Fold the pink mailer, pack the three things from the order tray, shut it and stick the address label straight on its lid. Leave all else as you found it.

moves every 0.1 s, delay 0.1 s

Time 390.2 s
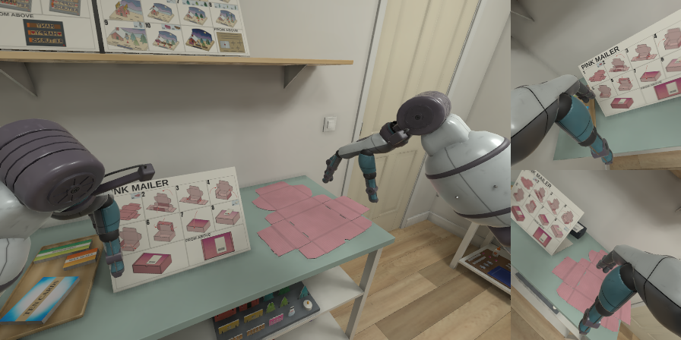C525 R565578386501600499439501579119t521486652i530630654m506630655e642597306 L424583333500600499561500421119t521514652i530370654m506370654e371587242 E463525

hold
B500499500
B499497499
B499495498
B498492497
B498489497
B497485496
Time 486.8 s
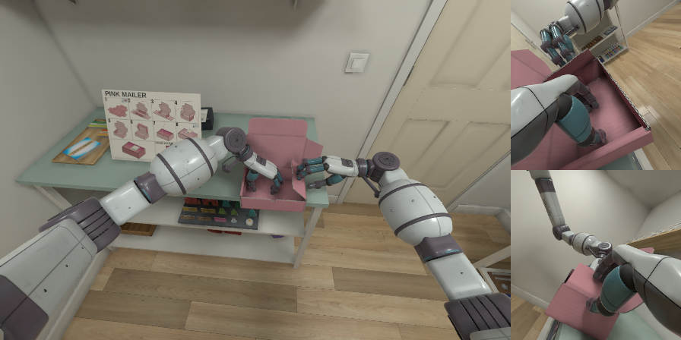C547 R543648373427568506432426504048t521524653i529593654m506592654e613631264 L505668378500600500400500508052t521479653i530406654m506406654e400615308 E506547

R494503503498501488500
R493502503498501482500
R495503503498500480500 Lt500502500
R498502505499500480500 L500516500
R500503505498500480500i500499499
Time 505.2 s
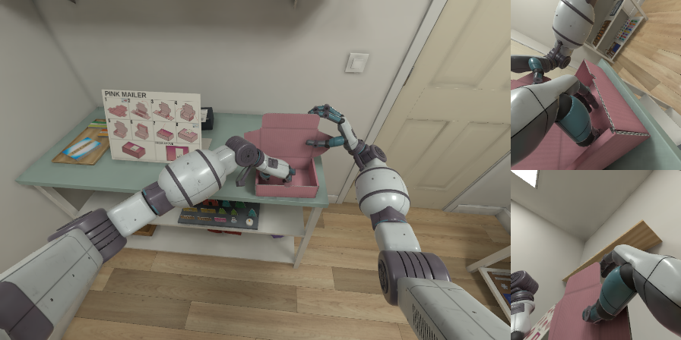C547 R549618409403512521494403524087t522504653i529612655m506612654e585630288 L518668392507591541400505508051t521478653i530406655m506406654e403620304 E506547

R504502495515497491500 Lt506501500
R505503495516497491500 Li502497501
R505506495516497490500t494500500
R505508495516496490500t492500500
R505511496516496489500t490499499i502497500 Lt506501501
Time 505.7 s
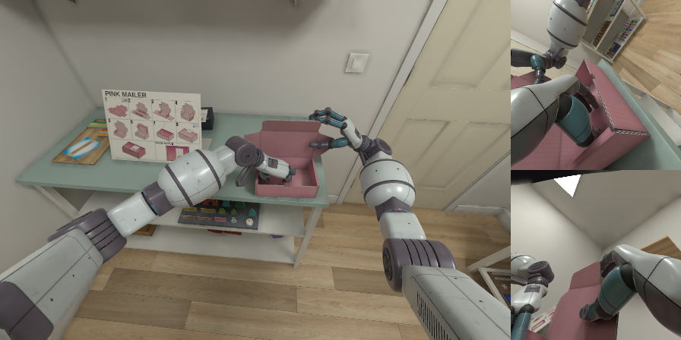C547 R551620405404519521480402497086t528506654i529613654m506612654e587624293 L519668392508591541400505508051t521478653i530406655m506406654e403620304 E506547

R505514496516496489500t488498499 Li502497500
R505518496515495489500t487496499i502495501
R505522497514495489500t487494499i502493501
R505526499512496488500t487493498i502491501e510486509
R504528500508497488500t488492498i502489501
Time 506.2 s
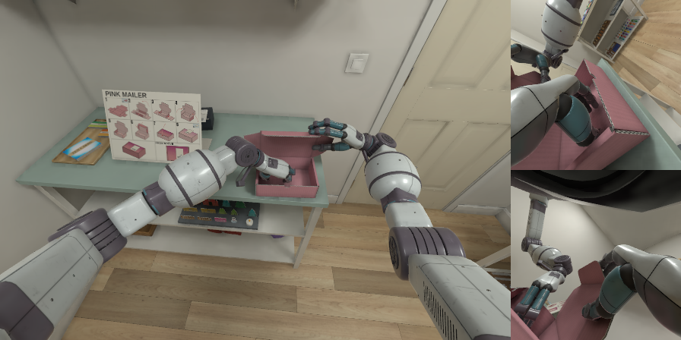C547 R552626402407529521466411471085t524509654i529617654m506612654e590618298 L518668392507591541400504508051t521477653i530406654m506406654e403620305 E506547

R504521501505498492500t489491498i502489501 Li502498501
Rt490490498i501490501
R501505504501499498500t495492498i500492500m500495500
Rt498494499
Rt501497500i499502500m500496500 L499515500
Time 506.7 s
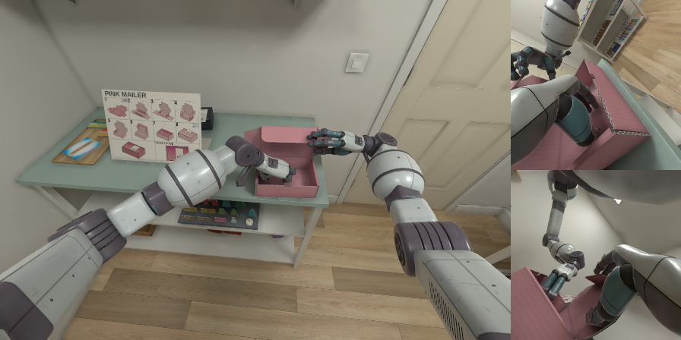C547 R553633401409536521458417463087t514503652i531606655m506613654e592616299 L518668392507591541400505508051t521478653i530406655m506406654e403620304 E506547

Rt502498500i499506500 Lt506502500
R500497501497501503500t505503501i499495500m500499500
R500484498492504509500t505508501i499490500
R503474496486506513500t504512501i500488500m501500500
R510469498480507515500t502512500i500496500
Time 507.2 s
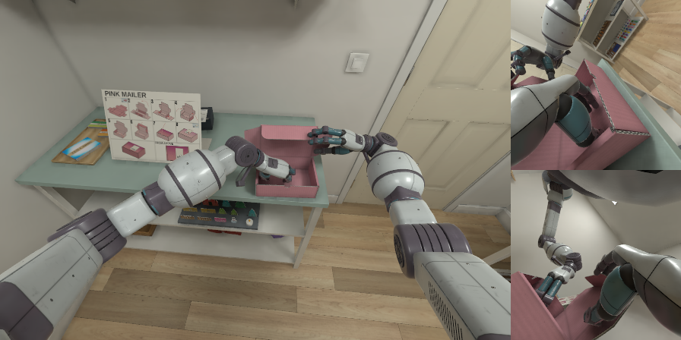C547 R553629400408533521462414467083t519504653i530602655m505613654e592618296 L519668392508591541400505508052t521478653i530406655m506406654e403620304 E506547

R524473497479507514500t501510500i500497500
R542481492483505510500t500501500i500496500m500498500e521511474 Lt506501501
R550496493483504510500t501510500i500490499m500493500
R544513502478503514500t500501500i500500499m500497500
R533530510473503518500t500503500i500503500m500496500
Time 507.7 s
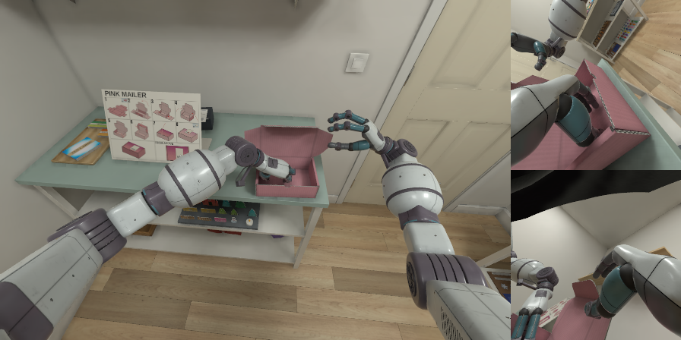C547 R567617397405522522477403500064t521517653i530593655m506611654e599626284 L518668392508591541400505508051t521478653i530406655m506406654e403620304 E506547

R528532514472503520500m500494500
R524529513470504515500m500491500
R517522511469505507500t500501500m500490500e511514474
R510516509467505501500t500508499i500495500m500499500e521515463
R506512509466505497500t501517497i500490498m500499499e528510462 L499515500
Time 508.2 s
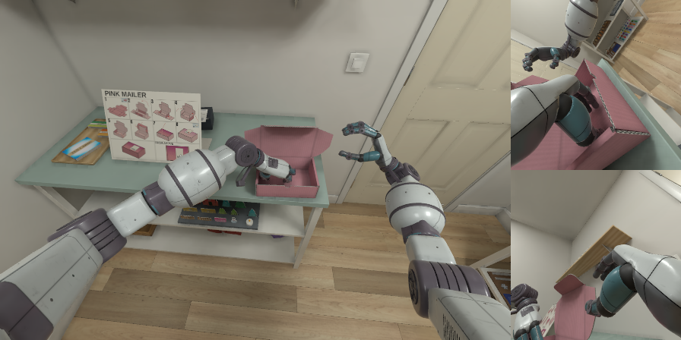C547 R581629401402508520503413549058t521520653i530595655m506600654e600630279 L519668392507591541400505508051t521478653i530406655m506406654e403620304 E506547

R504511509466505495500t500499500i500501500m500498500e532502465
R503511509466505495500m500496501e537493472 Li501497500
R503511509466505495500i500507501e540483478
R503510510466505495500m500498500e542474487
R501507510467504495500e541465497
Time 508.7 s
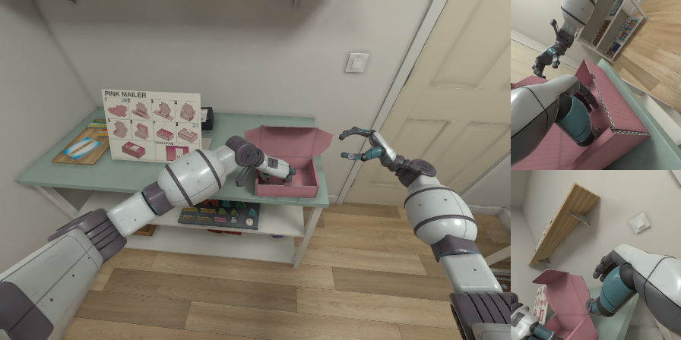C547 R582635405405527515502456590054t521522653i530595654m506597655e616628265 L518668392507591541400504508051t521478653i530406654m506406654e403620304 E506547

R498506509466502495500
R496503509466501495500
R496503508466501494500 Lt506502500
R498504506473501495500
R501502504486501497500
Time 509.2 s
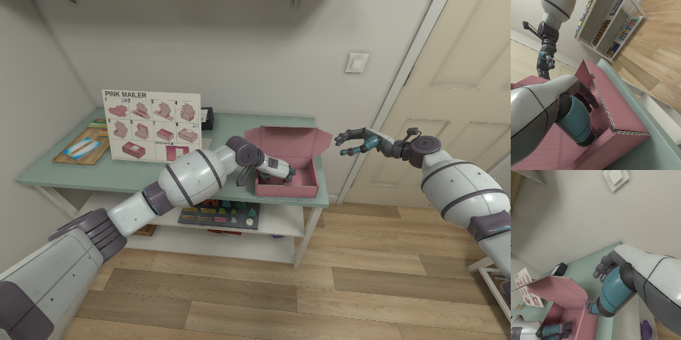C547 R581638408408539497503514599055t521521653i530596655m506596655e632609271 L518668392507591541400504508051t521478653i530406654m506406654e403620304 E506547

Lt506502501i501497501
R501502502
hold
R492502502
R478503501
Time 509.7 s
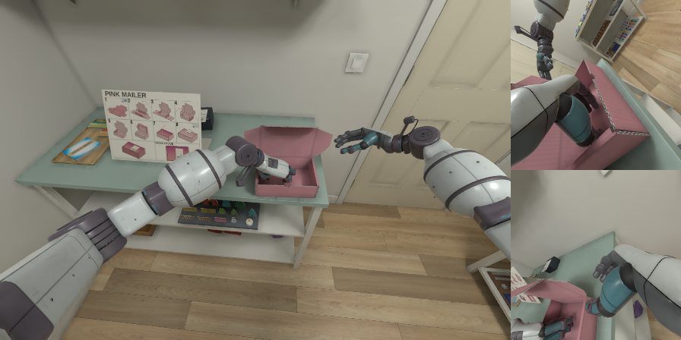C547 R581638408409540493504526597055t521521653i530596655m506596655e634604273 L518668392507591541400504508051t521478653i530406654m506406654e403620304 E506547

R468504500
R465504500e498503501
R473503493500501500500
R485503480500504500500
R494504469500507500500 Li502497501
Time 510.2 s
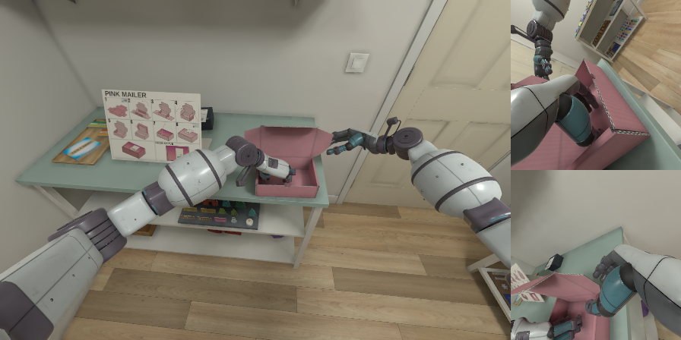C547 R568638407409541493504526597055t521521653i530596655m506596655e634606272 L519668392507591541400504508051t521478653i530406654m506406654e403620304 E506547

R495503467502509500500
R490503471505511500500
R484505476507513499500m499498499
R481504481508513498500m499496499
R480501487508511499500i500498500
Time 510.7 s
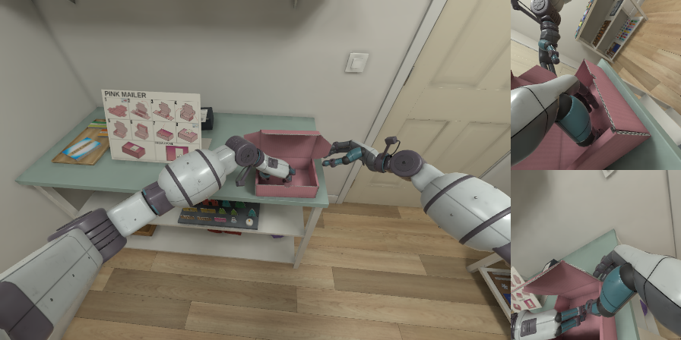C547 R563640392410542512522519596057t521521653i530598655m506598655e645604253 L518668392507591541400505508051t521478653i530407655m506406654e402620304 E506547

R479500492507509499500i500496500m500497500e491524482
R477499495506509499500i500495500e475545481 Li501496501
R475498500507511498500m501500500e458563478
R474496504507514497500i500494499m501501500e442571481
R473495510505517497500m500501500e430570488
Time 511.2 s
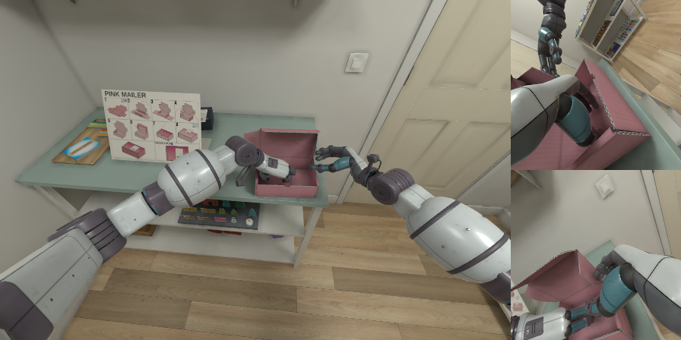C547 R553638388416542535541506591055t521520653i530597655m506595654e638619243 L518668392508591541400505508051t521478653i530407655m506406654e402620304 E506547

R473493515503518498500i500497500
R474495520501519500500
R477497524500518500500
R481499529500515500500i501501500e422532518
R488499530500511500500i501502500
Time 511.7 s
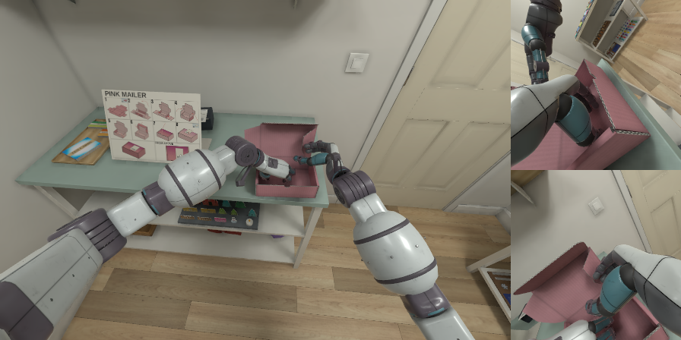C547 R541634396432542560566500575053t521520653i529592654m506595654e601647242 L518668392508591541400505508051t521478653i530406655m506406654e403620304 E506547

R494503520499506500500i501503500 Lt506502500
R499503510i501503500 Li501496500
Ri500504500
R502502498499499500500i500504501
R507500483499493500500
